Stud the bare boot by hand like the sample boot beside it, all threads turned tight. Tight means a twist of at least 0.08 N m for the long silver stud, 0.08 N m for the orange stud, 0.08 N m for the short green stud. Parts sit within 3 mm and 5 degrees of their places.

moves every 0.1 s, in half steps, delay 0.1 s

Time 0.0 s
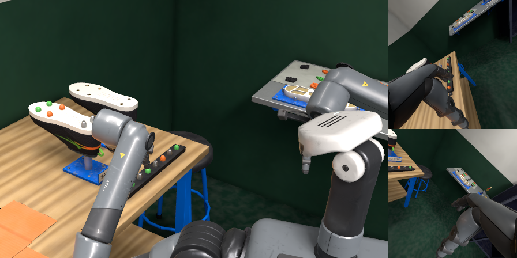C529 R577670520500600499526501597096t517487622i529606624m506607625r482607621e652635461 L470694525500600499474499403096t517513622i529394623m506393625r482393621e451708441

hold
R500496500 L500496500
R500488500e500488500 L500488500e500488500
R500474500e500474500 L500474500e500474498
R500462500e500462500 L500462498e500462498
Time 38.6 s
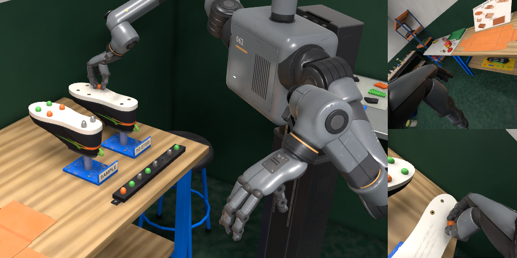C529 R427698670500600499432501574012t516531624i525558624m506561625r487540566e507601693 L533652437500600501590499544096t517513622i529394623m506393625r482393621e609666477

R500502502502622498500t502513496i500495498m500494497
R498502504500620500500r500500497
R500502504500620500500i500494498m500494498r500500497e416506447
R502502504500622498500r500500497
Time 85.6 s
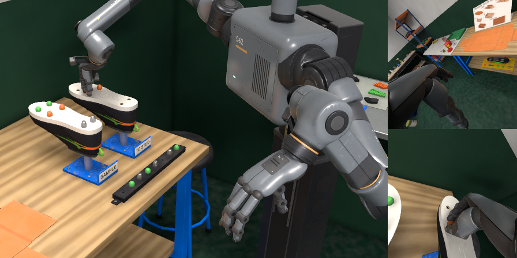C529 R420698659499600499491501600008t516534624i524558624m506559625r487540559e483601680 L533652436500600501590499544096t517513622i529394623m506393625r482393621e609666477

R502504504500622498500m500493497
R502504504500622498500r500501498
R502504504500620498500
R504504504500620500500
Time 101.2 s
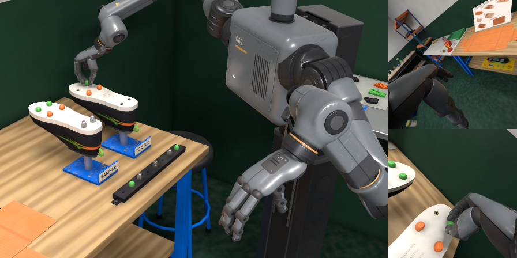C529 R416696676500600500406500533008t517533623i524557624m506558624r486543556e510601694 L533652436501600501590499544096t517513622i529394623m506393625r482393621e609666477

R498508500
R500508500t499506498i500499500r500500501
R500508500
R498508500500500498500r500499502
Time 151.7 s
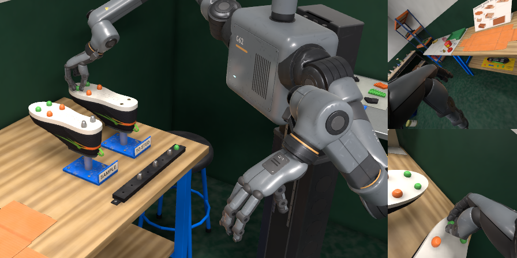C529 R410697666501600499408501539008t517534624i524557624m506561624r487541559e497601689 L533652436500600501590499544096t517513622i529394623m506393625r482393621e609666478

R497504506502612500500e429516461
R499504506500618500500t501514496r500501499
R501502506500620500500
R501504508500620498500
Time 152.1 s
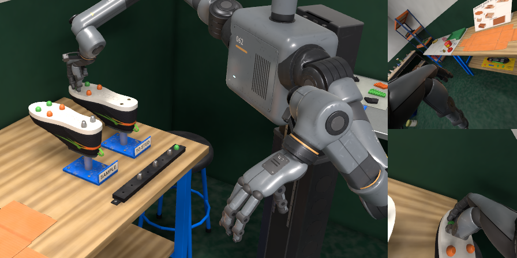C529 R409698666499600499466501594008t517534624i524557624m506560624r487542558e482605680 L533652436501600501590499544096t517513622i529394623m506393625r482393621e609666477

R503504506500622498500
R505504506500622498500
R504504504500620498500
R506504503500622498500
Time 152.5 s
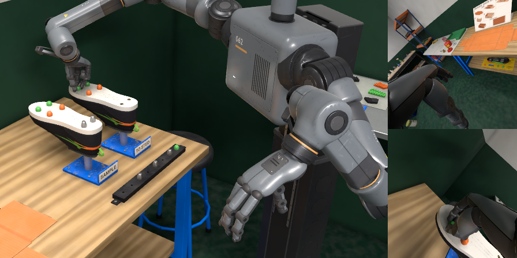C529 R409698667499600500553501585008t517533624i524556624m506560624r487542557e470613669 L532652436501600501590499544096t517513622i529394623m506393625r482393621e609666477

R506504501500620498500
R508504501498620498500
R508504499498620500500
R506506497498618500500i500497499r500501499
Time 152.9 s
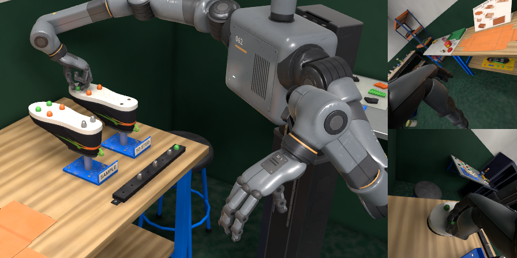C529 R410697667500600500599500512008t517533624i524556624m506560624r487542557e466624663 L532652436501600501590499544096t517513622i529394623m506393625r482393621e609666477

R506506497498620500500
R506506497498620500500e532506553
R504506498498620500500
R502506498498620500500
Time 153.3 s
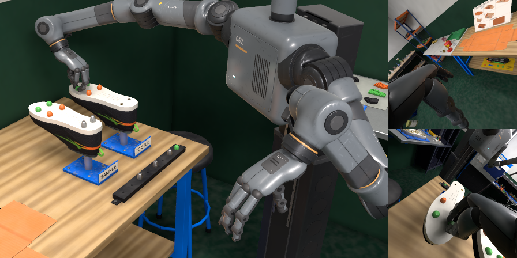C529 R411697667500600501564501423008t516533624i524556624m506560624r486543556e473626673 L532652436500600501590499544096t517513622i529394623m506393625r482393621e609666477

R502506496498622500500t502513496m500494498
R500504496496616500500t501506499i500499500m500497499
R498502496496606502500t500499500i500501500m500499500
R498500498498544502500m500501500
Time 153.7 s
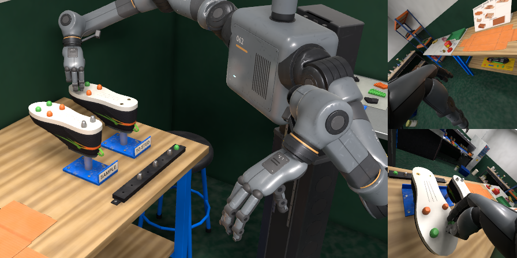C529 R411697666501600501486501401010t516533624i524557624m506561625r486543556e489614688 L533652437500600501590499544096t517513622i529394623m506393625r482393621e609666477

R498496500500464502500t500498500i500502500m500501500
R496496502500408500500t500498500i500502500m500502499
R496494504500386500500t500496500i500504500m500503500
R496494502500380500500t501496500i501506500m500503500r500498504
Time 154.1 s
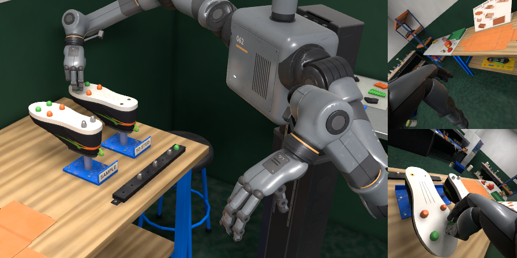C529 R411697667500600500526500403014t516531624i525559624m506563624r486543556e479623681 L533652437501600501590499544096t517513622i529394623m506393625r482393621e609666477

R498494500502380500500i501506500r500497506
R500494498502378500500r500498507
R498496498502378500500i500502501r500499506
R496498500502378500500r500500504e476468466
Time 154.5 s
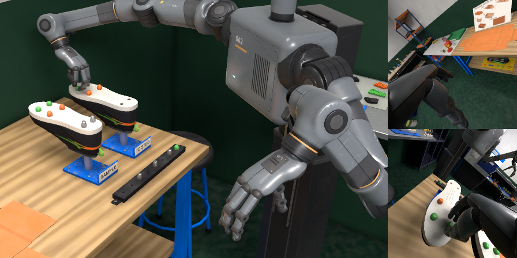C529 R410696667499600500591500459021t517527624i525565624m506566624r487540563e468627665 L533652436501600501590499544096t517513622i529394623m506393625r482393621e609666477

R496498502502378500500r500500503
R498498502502378500500
R498498500500378500500
R498498500500380500500
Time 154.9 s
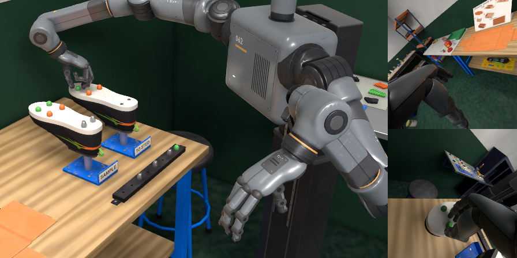C529 R410696667500600500589500546022t517527624i525566625m506566624r487540567e468617667 L532652436501600501590499544096t517513622i529394623m506393625r482393621e609666478

R498498498502380502500
R498498498500380502500
R498498498500382500500
R500500498502380500500
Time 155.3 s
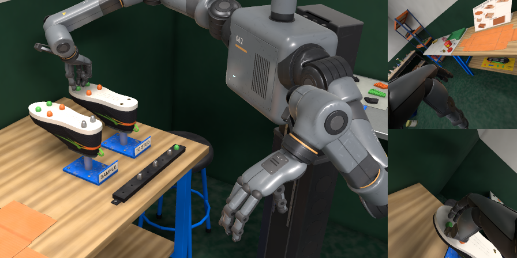C529 R409696667500600499509501600022t517527624i525566625m506566624r487540567e478607677 L532652436501600501590499544096t517513622i529394623m506393625r482393621e609666478

R502502496502380500500
R502506496500382500500
R502508496500382500500t500503500i500498500m500499500
R504508498500388500500t500507500i499494500m500495500
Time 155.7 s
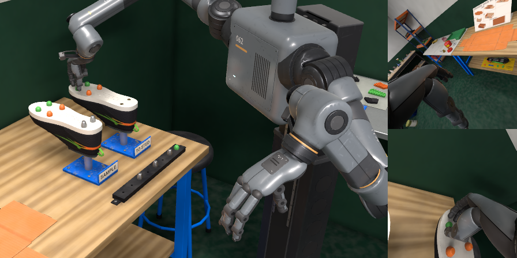C529 R409697666500600500428500569021t517528624i525565625m506565624r487540567e493602687 L533652436501600501590499544096t517513622i529394623m506393625r482393621e609666477

R504508500498398500500i499494500
R500506502498430500500t500506500i499493500m500495500
R498502502498468502500i499493500m500500499
R498502502t500504499i500497499m500499500
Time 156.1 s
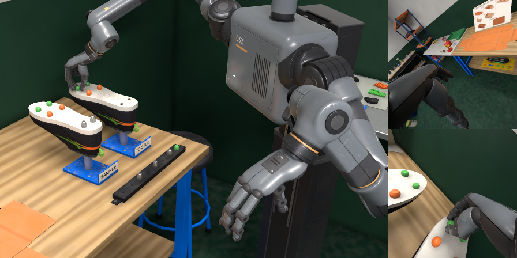C529 R410697666500600500403500524011t517533624i525559626m506561625r487540567e500600691 L533652437500600501590499544096t517513622i529394623m506393625r482393621e609666478

Rt500509497i500496498m500497499r500500498
Rt501514495i500495497m500494498r500500497
R498504502500526498500t501515495i500494497
R496504502500562498500t501515495i499493497m500493497r500500497
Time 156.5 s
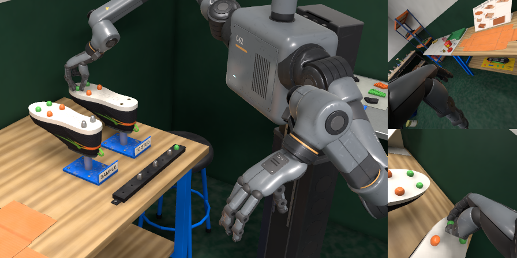C529 R410698666500600500403500525009t517534624i525558625m506561624r487540564e499600690 L533652436500600501590499544096t517513622i529394623m506393625r482393621e609666478

R496504504500590500500t501512496i500494498m500494498r500500497
R494504505500608500500t502513496r500500497
R497504506500618500500t502514496i499493499m500493498r500500497
R499504506502622500500m500494498r500500497
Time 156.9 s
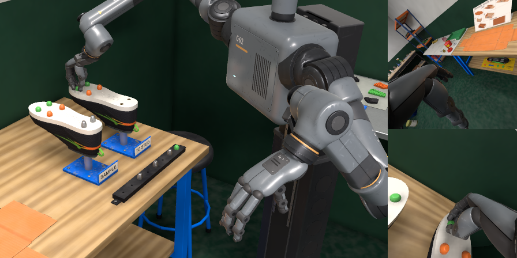C529 R409698666500600499440501580009t516534624i524558624m506560624r487540561e488604685 L533652436500600501590499544096t517513622i529394623m506393625r482393621e609666478

R499504506502624498500i500494498e424536444
R501504506500622498500r500501498
R503504506500622498500
R504504504500622498500
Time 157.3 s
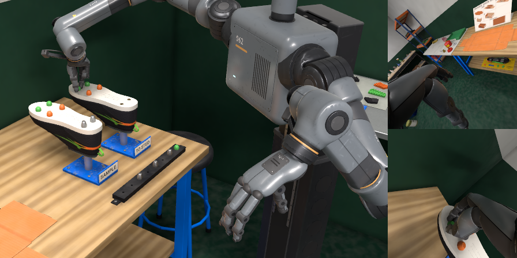C529 R409698667499600499526501597009t516533624i524557625m506560624r487541558e474612674 L533652436501600501590499544096t517513622i529394623m506393625r482393621e609666478

R504504504500620498500t503515495r500501499
R504504504500620498500
R506504501500622498500
R506504501500622500500
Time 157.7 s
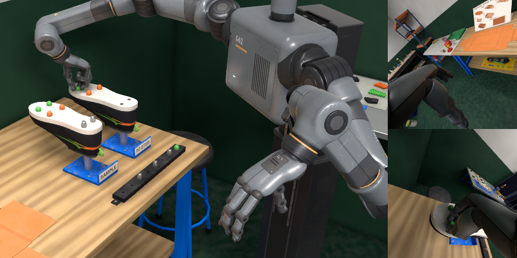C529 R409698667500600500591501541008t516533624i524557625m506560624r487542557e467623665 L532652436501600501590499544096t517513622i529394623m506393625r482393621e609666478

R506504499500622500500
R506504499498622500500
R506506499498620498500
R504506500498622498500
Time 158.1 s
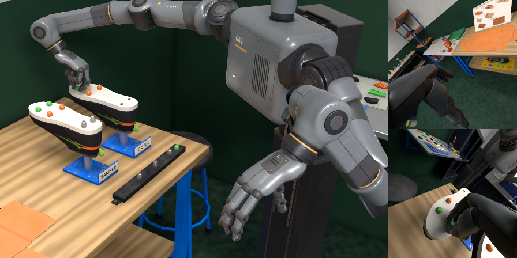C529 R410697667499600501589501454008t516533624i524557624m506560624r487542557e469630668 L532652436501600501590499544096t517513622i529394623m506393625r482393621e609666478

R504506498498620500500e566476588
R502506498498622500500
R502504498496620500500t502508498i500498499m500497499
R500502498496610500500t500501500i500499500m500499500
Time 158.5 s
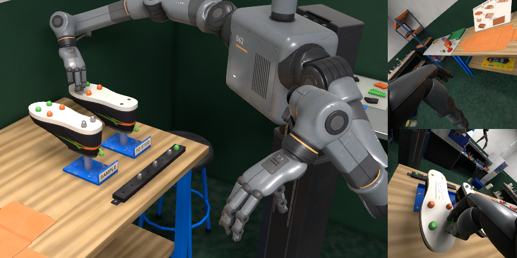C529 R411697667500600501510501400009t515534623i524557624m506561625r487542557e485622685 L533652437500600501590499544096t517513622i529394623m506393625r482393621e609666478

R500500498498566500500t500499500i500501500m500501500
R500496500498488500500t500498500i500501500
R498494502498422500500t501498500i500502500m500501500
R496496502500392500500t500497500i500503500m500502499
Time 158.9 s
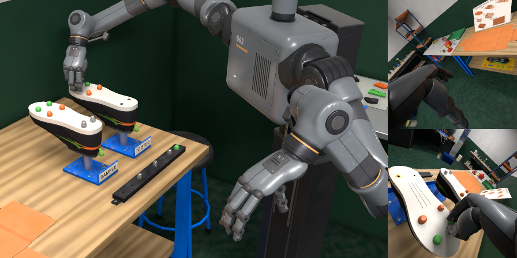C529 R411697667500600500508500400012t515531624i525559625m506562625r487542557e486621686 L533652436500600501590499544096t517513622i529394623m506393625r482393621e609666478

R496496502500380500500t501496500i501507500m500505500r500499503
R498494500502380500500m500503500r500499505
R500492498502380500500t501498500r500499505
R500494500502378500500i500502500r500499506
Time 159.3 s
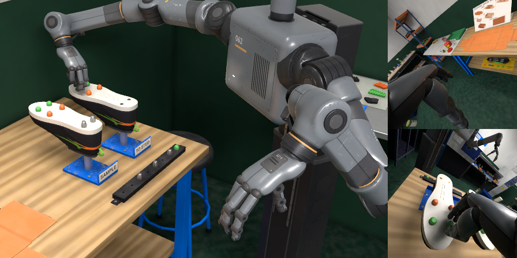C529 R410696667499600500575500434021t516528624i525565625m506566625r487541560e470630669 L532652437501600501590499544096t517513622i529394623m506393625r482393621e609666478

R498496500502378500500r500499505
R496498500502380500500
R496500502502380500500e503450510
R498500500502378500500r500500501
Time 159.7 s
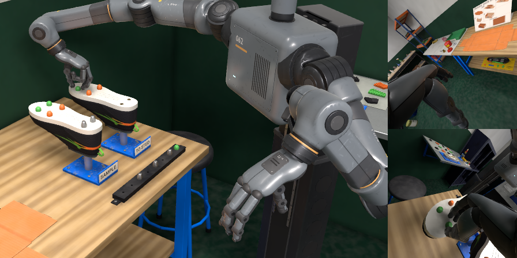C529 R410696667500600500599501517022t516527624i525566625m506566625r487540566e467622666 L532652436501600501590499544096t517513622i529394623m506393625r482393621e609666478

R498498500502378500500
R498496498500382500500
R498498498500382500500
R500500498500380500500
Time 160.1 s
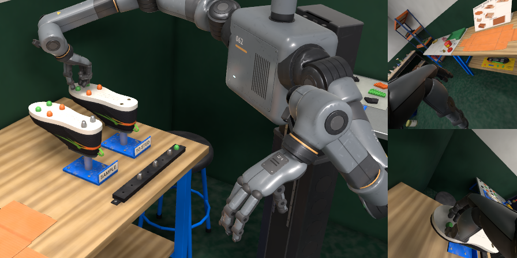C529 R409696667500600500547500588022t516527624i525566625m506566625r487540567e474612674 L533652436501600501590499544096t517513622i529394623m506393625r482393621e609666477

R500500496500382500500
R502502496500382500500
R502504496500382500500
R504506496500382500500
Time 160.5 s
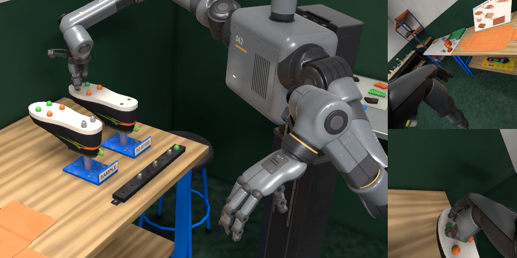C529 R409696667501600500451500587022t516527624i525566625m506566625r487540567e488605685 L533652436501600501590499544096t517513622i529394623m506393625r482393621e609666477

R504508498500384500500t500506500i500496500m500495500
R504508498498394500500
R502506500498416502500i500495500m500495500
R498502502498456502500t500505500i500495500
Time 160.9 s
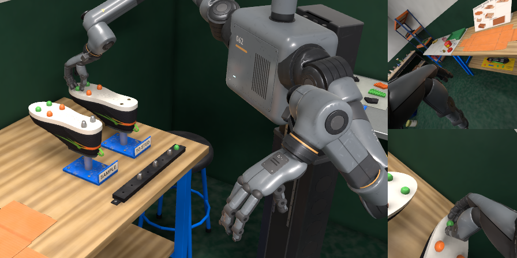C529 R410697666501600501406501534014t516532624i525563625m506562625r487540567e500600690 L533652437500600501590499544096t517513622i529394623m506393625r482393621e609666477

Rt501500500i500495500m500500499
Ri500495500m500501500
Rt501506498i500499499m500497499
Rt501512497i500498499m500495499r500500498
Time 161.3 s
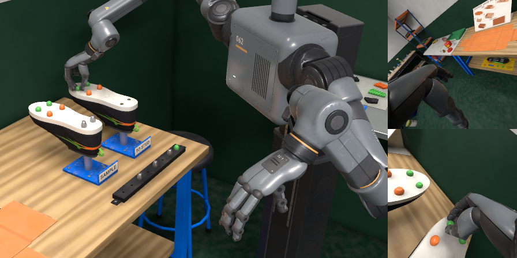C529 R410697666500600500403500523012t517531624i525559625m506561625r487540567e500599691 L533652436501600501590499544096t517513622i529394623m506393625r482393621e609666477

R500502500500504500500t501511498r500500497
R500502500500532500500t501510498
R498504502500566500500t501510497i500496498m500496498r500500497
R494504503500594500500t501510497i500495498m500494498r500500497
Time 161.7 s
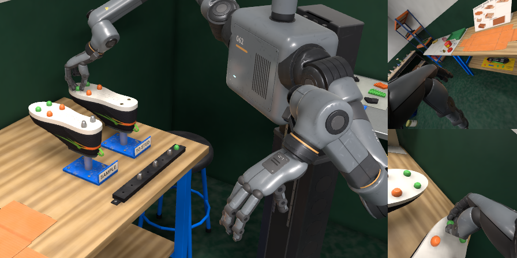C529 R410697666500600500408500539010t517534624i525560625m506560625r487540564e497600690 L533652437500600501590499544096t517513622i529394623m506393625r482393621e609666477

R494504503500610500500t501512496i500494498r500500497e432524467
R496504504500618500500t501514496m500494498r500500497
R496504504500620498500m500494497r500500497
R499504506500622498500
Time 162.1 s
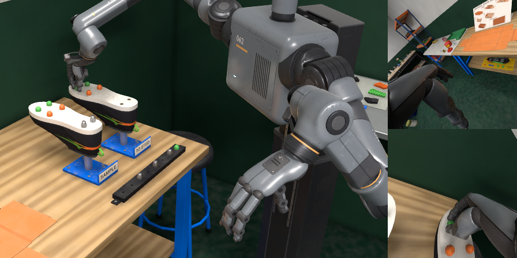C529 R409698666499600499465501594009t516533624i525559624m506560625r487540560e483606681 L533652436500600501590499544096t517513622i529394623m506393625r482393621e609666478

R501504506502620498500r500501498
R501504506502620498500
R503504506500622498500
R504504504500620500500r500501499
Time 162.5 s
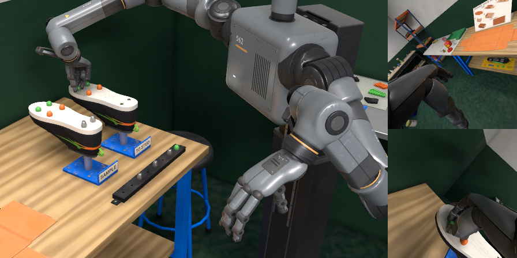C529 R409698667499600500550500586009t516533624i525558624m506560624r487541558e471615671 L533652436500600501590499544096t517513622i529394623m506393625r482393621e609666478

R504504504500622500500
R504504504498622498500
R506504501498620498500
R506506501498620500500
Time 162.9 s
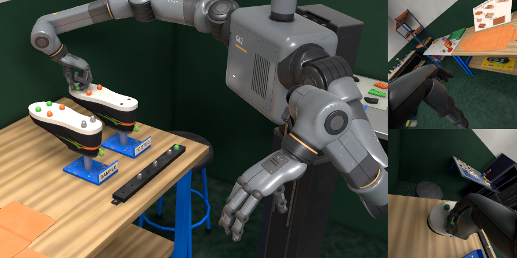C529 R410697667500600500599500514009t516533624i525558624m506560624r487542557e466626664 L532652436501600501590499544096t517513622i529394623m506393625r482393621e609666478

R506506499498620500500
R506506499498620500500t503515496r500501499
R504506500498620498500
R504506500498620498500
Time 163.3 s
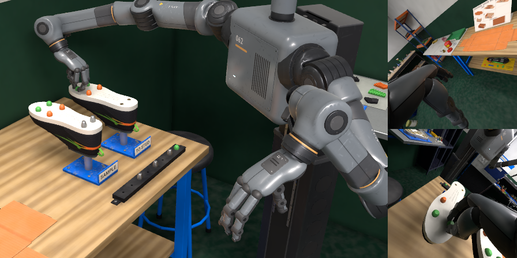C529 R410697667499600501574501433009t515533624i524558624m506560624r486542556e473630673 L532652436501600501590499544096t517513622i529394623m506393625r482393621e609666478

R504506500498622500500t504514496i500496499e584450592
R502504498496618500500t502507498i500498499m500497499
R502502498496610500500t500499500i500499500m500499500
R502500500498560500500t500499500i500501500m500501500
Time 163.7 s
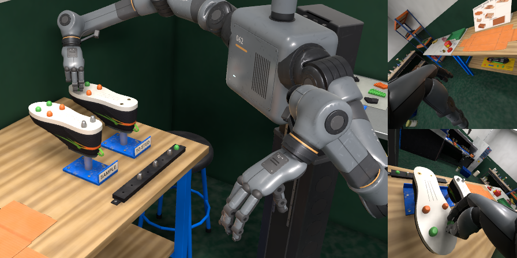C529 R410697667500600501496501400010t516533624i525559624m506560625r486543556e490617689 L533652437500600501590499544096t517513622i529394623m506393625r482393621e609666478

R500496502498484500500t500498500i500502500m500501500
R498496502498426502500t500497500i500503500m500501499
R496496502500398502500t500496500i500504500m500503499
R496496502502388500500t501495500i500505500m500504500r500498504
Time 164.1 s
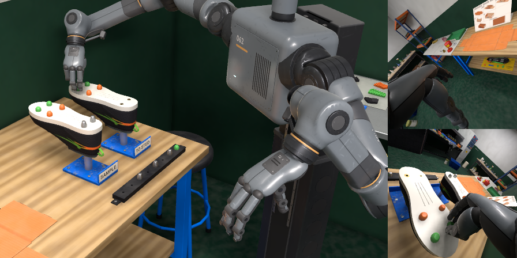C529 R411696667500600500515500401015t515530624i525561624m506562624r486543556e483625683 L533652436500600501590499544096t517513622i529394623m506393625r482393621e609666478

R498494502502386500500t501497499r500499505
R500494500502384500500i500503500r500500506
R500496500502386500500t501500500r500499506
R498496500502386500500r500499505
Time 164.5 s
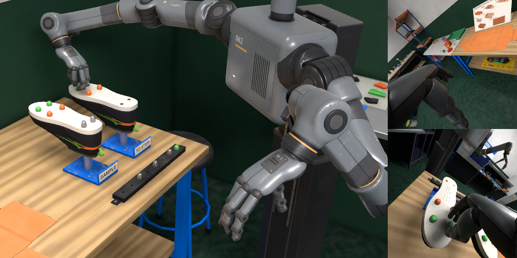C529 R411696667499600500584501446022t516527623i525565624m506566625r487542562e469629667 L532652436501600501590499544096t517513622i529394623m506393625r482393621e609666478

R496498502502386500500r500499504
R496498500502386500500t500501500
R496498500502386500500
R496498500500384500500
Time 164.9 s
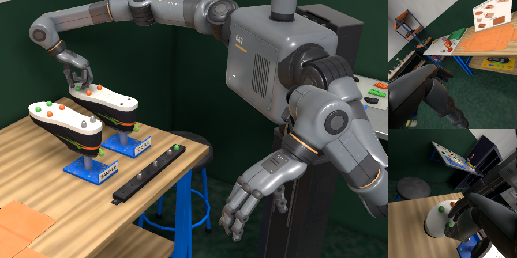C529 R410696667499600500596501527022t517527624i525566624m506566625r487541566e468622666 L532652436501600501590499544096t517513622i529394623m506393625r482393621e609666478

R498500500500386500500e526448533
R498500498502388500500
R500500498502388500500
R500504498500388500500
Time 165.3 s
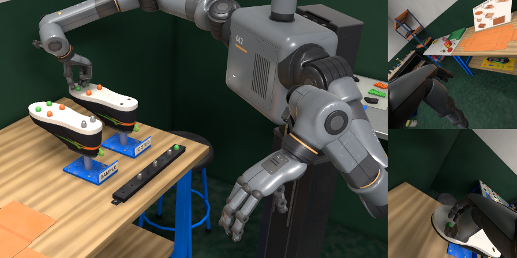C529 R409696667500600500544500590022t517527624i525566624m506566625r487541567e475612674 L533652436501600501590499544096t517513622i529394623m506393625r482393621e609666478

R500506496500386500500t500501500i500501500
R502508496500394500500t500505500i500496500m500495500
R502506496500408500500t500505500
R502504498500438500500t500505500m500495500
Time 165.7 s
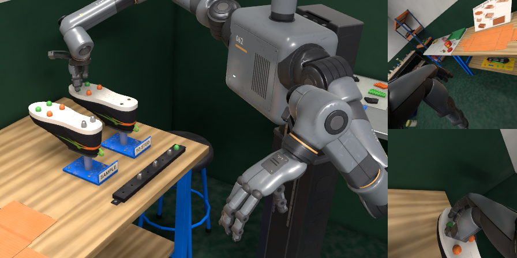C529 R409697667500600500465500594017t517530624i525564624m506563625r487541567e486606684 L533652436501600501590499544096t517513622i529394623m506393625r482393621e609666477

R502502500500474500500t500499500i500496500m500495500
Ri500496500m500495500
Rm500497500
Ri500496501m500500499
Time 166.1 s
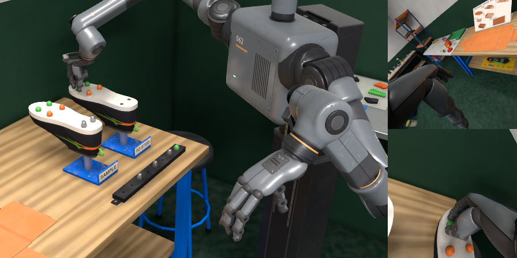C529 R410697666500600500447500585012t517530624i525559624m506558625r487541567e488604685 L533652436501600501590499544096t517513622i529394623m506393625r482393621e609666478

R500504500498524500500i500496501
R500508502498562500500t500503500i500500499m500498500
R502512502500594500500t500509498i500498498m500496499r500500499
R504514504500612498500t501514496i500497498m500493498r500500497e434538449
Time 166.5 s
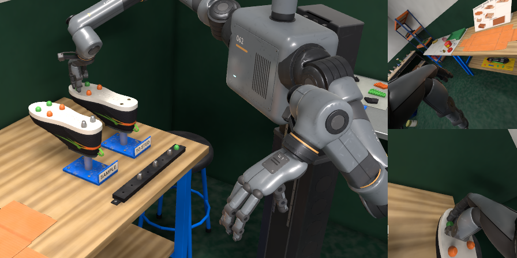C529 R409698667499600499475501597012t516530624i524557625m506558625r487541567e482608681 L533652436500600501590499544096t517513622i529394623m506393625r482393621e609666478

R504516504500620498500t504519494i499493497m500491496e438540444
R502514502500622498500t504517495i499492497r500500497
R504514502500622498500r500500497
R504514502500622496500r500500497
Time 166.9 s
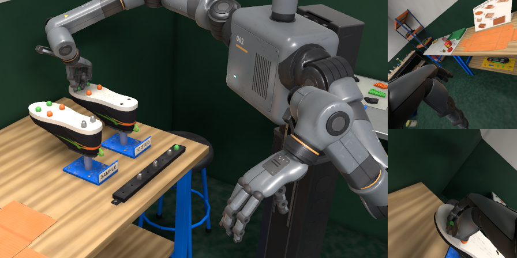C529 R410698667499600499558501581008t516532623i524558624m506557624r487541563e471617670 L533652436500600501590499544096t517513622i529394623m506393625r482393621e609666478

R504514500500622496500
R502516500500620498500t503517495r500500497
R502516498500620498500
R502516500500622498500
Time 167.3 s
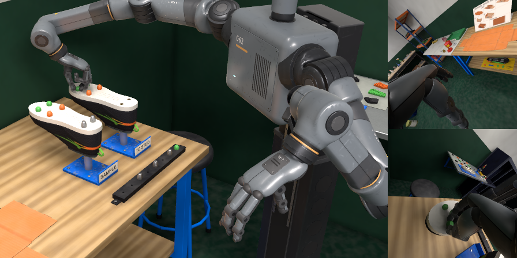C529 R410698667498600500600502506008t514532623i524557624m506556624r487541560e467627664 L533652436500600501590499544096t517513622i529394623m506393625r482393621e609666478

R502516500500622496500r500501498
R502516500498622496500
R500518500498622498500
R498516500498622498500r500501499
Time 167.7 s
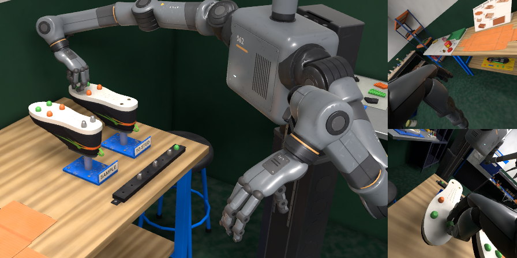C529 R410698666499600501567501426007t510532623i524556624m506557624r487542557e475630675 L533652436500600501590499544096t517513622i529394623m506393625r482393621e609666478

R498516500498616498500
R496516502498606498500e571442563 Le500500500
R496514502498576498500
R494514505498536498500t510515496i500498500
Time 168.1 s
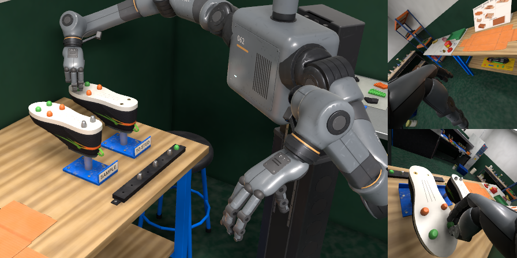C529 R411698666499600500491500400005t506534622i524553622m506558624r486542557e489620688 L533652436500600501590499544096t517513622i529394623m506393625r482393621e609666478

R496510504500512498500t507507499i500499500m500496498
R501502506t501500500i500501500m500501500
R501496506t501498500m500501500
R500492504t501497500i500502500m500501500
